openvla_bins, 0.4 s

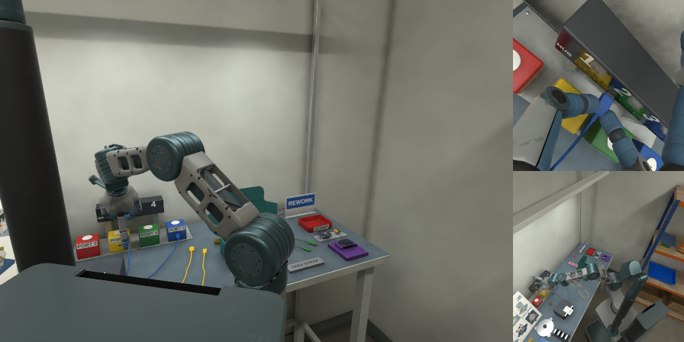R -451 156 1016, -21 63 75, 93 -11 36, 8, tips 0 -12 156, 114 0 146, 0 15 158, -109 0 151. Base. Camera 543, 0 -96 -27

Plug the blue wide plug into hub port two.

126 128 133 128 128 128 0 128 128 128 128 128 128 128 128 128 128 128 128 128 128 128
